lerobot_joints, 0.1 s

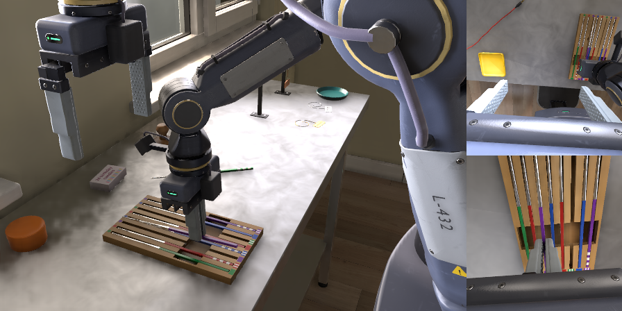R joints -35 52 -5 79 -13 64 39, 476 46 46, -6 0 -100, 0 -100 0, 4. L joints -16 22 0 63 -19 100 13, 485 208 307, 0 0 -100, 0 -100 0, 110. Torso joints 421. Camera 174 555 513, 37 -79 -48, -91 -42 1
{"right_j1.pos": -34.6, "right_j2.pos": 51.8, "right_j3.pos": -4.5, "right_j4.pos": 78.7, "right_j5.pos": -12.9, "right_j6.pos": 63.7, "right_j7.pos": 39.0, "right_grip.pos": 3, "left_j1.pos": -15.8, "left_j2.pos": 22.2, "left_j3.pos": -0.4, "left_j4.pos": 62.9, "left_j5.pos": -19.5, "left_j6.pos": 99.9, "left_j7.pos": 12.9, "left_grip.pos": 100, "t1.pos": 421.1}

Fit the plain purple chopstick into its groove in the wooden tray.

{"right_j1.pos": -34.3, "right_j2.pos": 52.2, "right_j3.pos": -4.3, "right_j4.pos": 78.4, "right_j5.pos": -12.6, "right_j6.pos": 63.8, "right_j7.pos": 38.8, "right_grip.pos": 0, "left_j1.pos": -15.8, "left_j2.pos": 22.1, "left_j3.pos": -0.4, "left_j4.pos": 62.9, "left_j5.pos": -19.5, "left_j6.pos": 99.9, "left_j7.pos": 12.9, "left_grip.pos": 100, "t1.pos": 421.1}
